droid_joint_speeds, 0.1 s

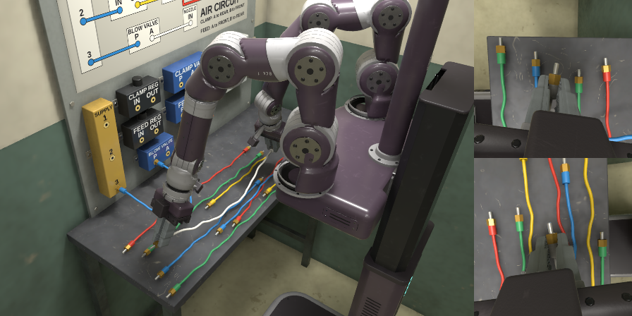R joints -25 3 85 76 -48 31 155, 327 -157 913, 8 -39 -92, -99 -10 -4, 13. L joints 19 4 81 81 -91 20 151, 335 364 913, 10 39 -91, 99 -17 3, 13. Torso joints 815. Base. Camera -219 857 1693, 45 -67 -59, -81 -58 3

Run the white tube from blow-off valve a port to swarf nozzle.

[0.05, -0.40, 0.00, 0.22, -0.42, -0.14, -0.31, 1.00, -0.03, -0.45, 0.02, 0.25, -0.26, -0.34, -0.24, 1.00, 0.000, 0.000, 0.000, 0.00]
